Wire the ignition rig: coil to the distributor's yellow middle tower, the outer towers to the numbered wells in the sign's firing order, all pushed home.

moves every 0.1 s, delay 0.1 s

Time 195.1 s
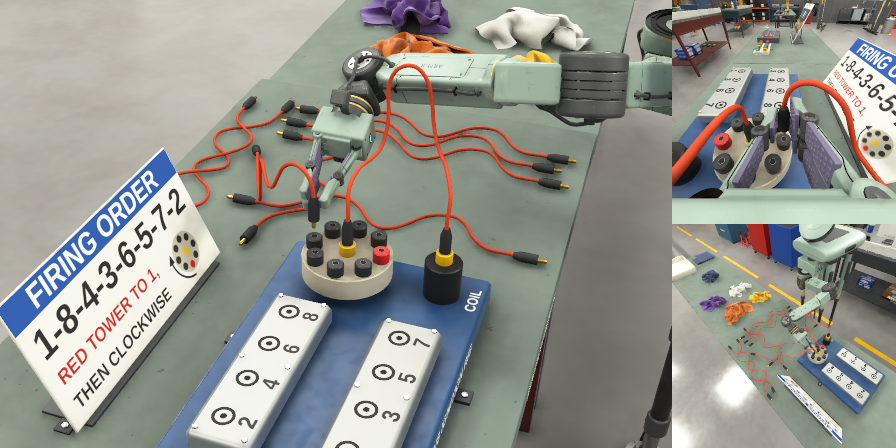C535 R495681534468534412406500534015e591641543

hold
R500504501499500501500
R500509501498500502500
R500510501
R501508500
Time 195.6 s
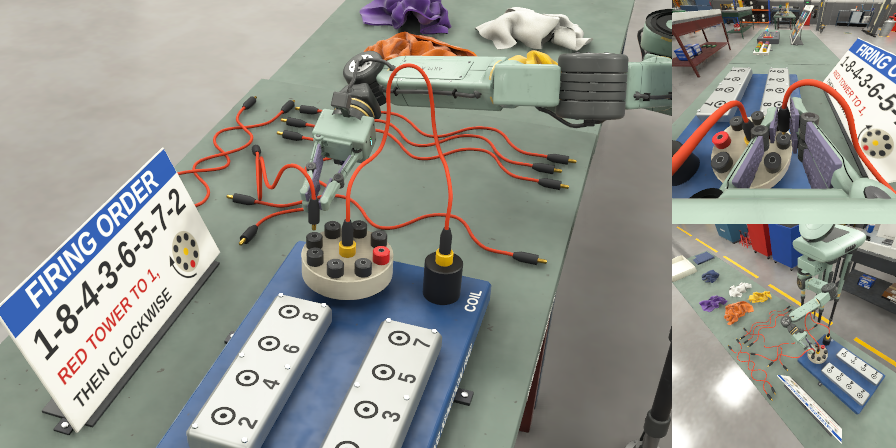C535 R495683534467532411406499534015e590643543

R501506499
R500506499
hold
R500502501
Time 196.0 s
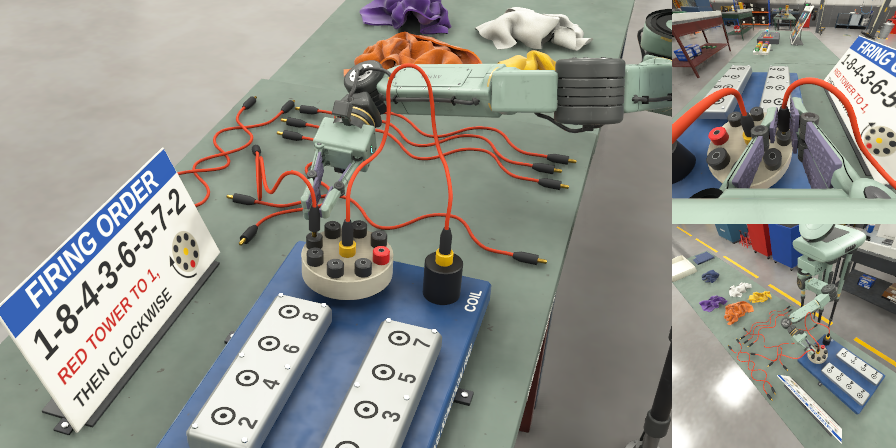C535 R496686534468532411406499534015e590644543

hold
hold
R500504500
R500506500
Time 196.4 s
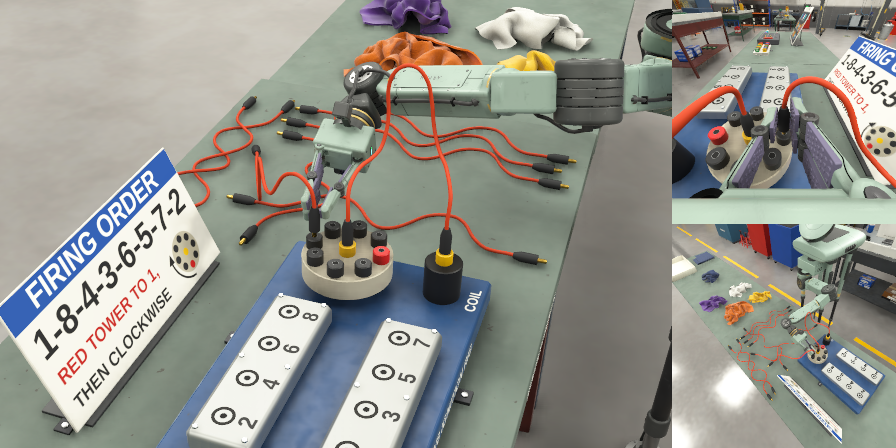C535 R496686534467531411406499534015e590644543

hold
hold
hold
R500512499503500498500
R501519499505500497500
